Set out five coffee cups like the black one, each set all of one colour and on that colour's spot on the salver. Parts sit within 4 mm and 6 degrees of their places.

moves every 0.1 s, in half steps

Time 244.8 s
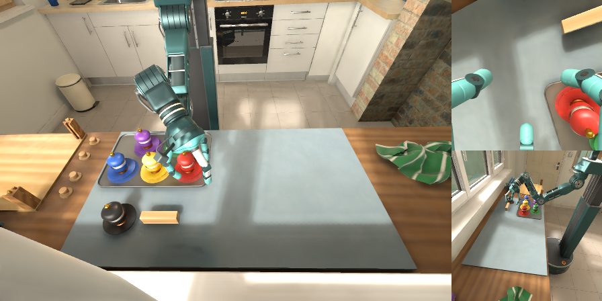C549 R476613333516597481437524574089t500447652i546527652m455526652e452611399

R585496568500480500500
R579496575500480500500
R575496581502478500500
R570494585502478500500
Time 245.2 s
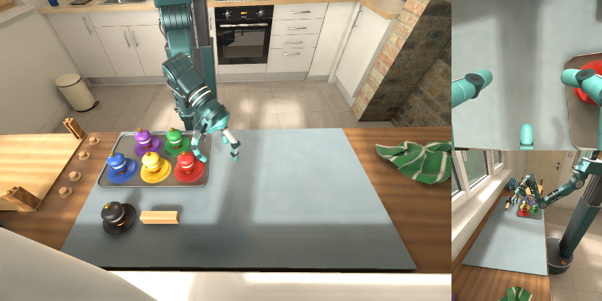C549 R492612349518597484427524564090t500447652i546527652m454526652e461616404

R566496587502478500500
R560498585502480500500
R554502581502480500500
R539506563502484498500
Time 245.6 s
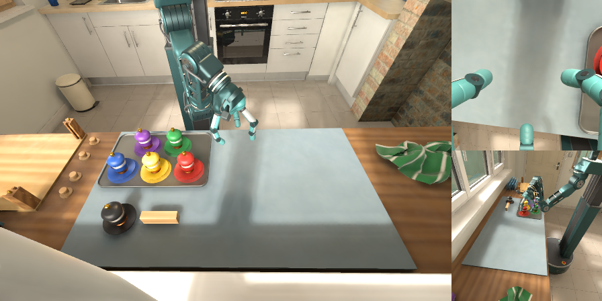C549 R503612365520597486419524554090t500447652i546527652m454526652e469620409

R527510546502488498500
R512508524
hold
hold
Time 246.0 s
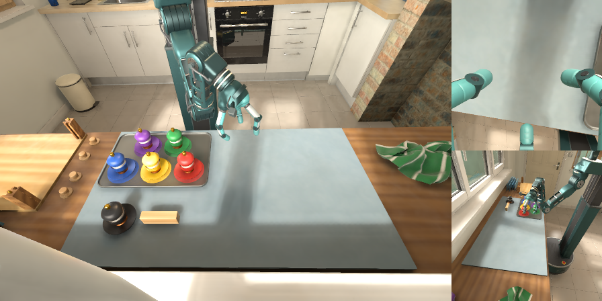C549 R506613371521597488417524550090t500447652i546527652m454526652e470622412

hold
hold
hold
hold
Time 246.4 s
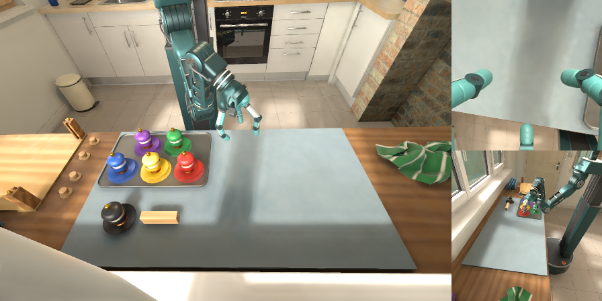C549 R506613371521597488417524550090t500447652i546527652m454526652e470622412

hold
hold
hold
hold
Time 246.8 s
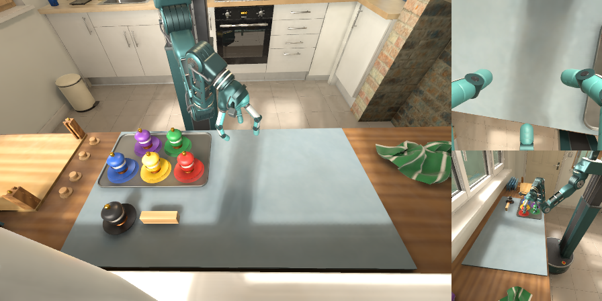C549 R506613371521597488417524550090t500447652i546527652m454526652e470622412

done
